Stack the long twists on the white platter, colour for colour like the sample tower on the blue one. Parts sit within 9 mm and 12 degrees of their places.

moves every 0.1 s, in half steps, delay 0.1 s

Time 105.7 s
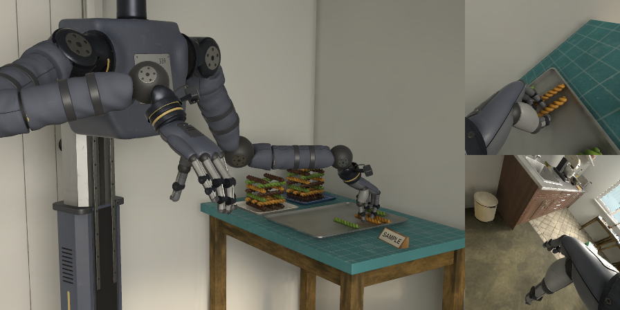C510 R483570524500600500582500443096t515488623i521606624m504606625r487607622l472604602e384536525 L601636749500600500415500448006t515467624i515436625m507456574r490460566l478461559e500582729

L500484500t500497500
L496466502500496500500t500496500e493496513
L477452514500484500500i500499500
L455444529500472500500t500496500
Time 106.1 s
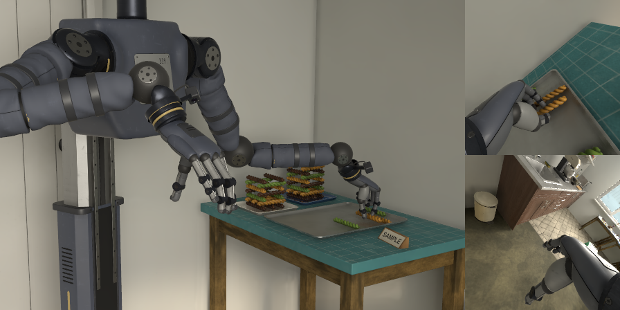C510 R483570525500600500582500443096t515488623i521606624m504606625r487607622l472604602e384536525 L600631750500600500416500446003t515464624i515435625m507456574r490460566l478461559e498582731

L432444543500460500500t500499499i500503499
L415446553500452500500t501495498i501509498m500500498r500499498l501499498
L407452558500450500500t501491497i501512497m500500497r500500497
L406456560500450502500m500500497r500500497l501499497
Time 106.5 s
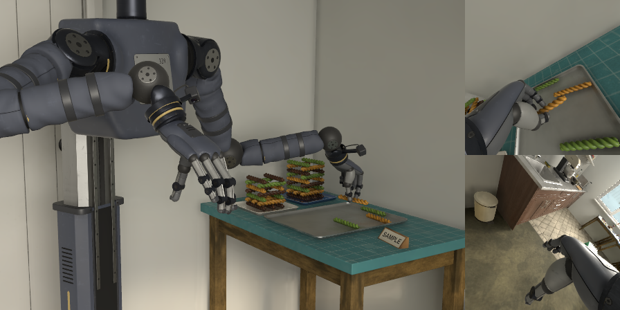C510 R483570525500600500582500443096t515488623i521606624m504606625r487607622l472604602e384536525 L585619759501600500436501423002t515463624i516437625m507456573r490460565l479461558e488585732

L404460562500450502500t501490497m500500497r500500497
L402460562500450502500m500500497r500500497l500500498e464504502
L402464562500450502500m500500497r500500497l500500498e466502503
L400466562500448502500m500500497r500500497l500500498e472502503
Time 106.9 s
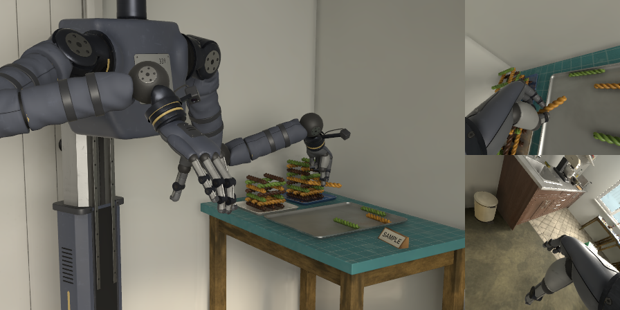C510 R483569525500600500582500443096t515488623i521606624m504606625r487607622l472604602e384536525 L564610773501600500469500405001t515462624i515437625m507456569r490460561l479460556e480586732

L400468562500448502500e476500502
L400470564500450502500m500500497r500499497l500499498e478498504
L400476564500450500500e481498506
L400480564500450500500m500500497r500499498l500499498e483498508
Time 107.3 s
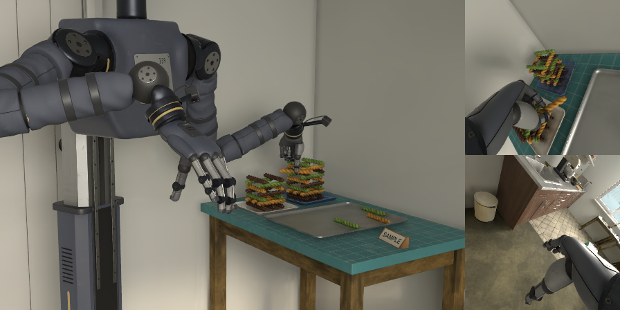C510 R483570525500600500582500443096t515488623i521606624m504606625r487607622l472604602e384536525 L543603787501600500506500400001t515462624i515437625m507456566r490459558l478459553e474586732

L404486560500450502500e489496509
L413494555500450502500m500499498r500499499l500499499e495494509
L432506543500456502500e501496506
L451512531500464502500e504498504
